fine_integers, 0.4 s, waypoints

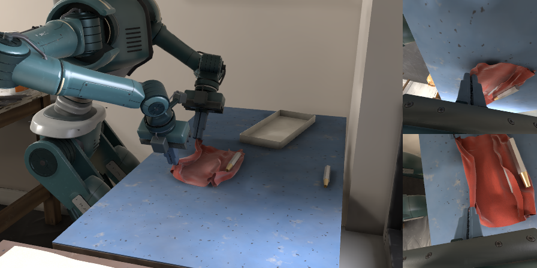R 280 -276 46, 9 52 -85, 99 -17 0, 1. L 312 -90 48, -9 -54 -84, 99 -15 -1, 2. Base. Camera 502 -1342 475, -13 94 -32, 99 15 1
27982,-27568,4627,-20832,-17498,-5953,143,31165,-8992,4783,20505,17712,-6209,199,0,0,0

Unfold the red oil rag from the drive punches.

25911,-27666,3457,-20832,-17498,-5954,0,29277,-8114,3508,20504,17712,-6208,11,-19,-2,-2
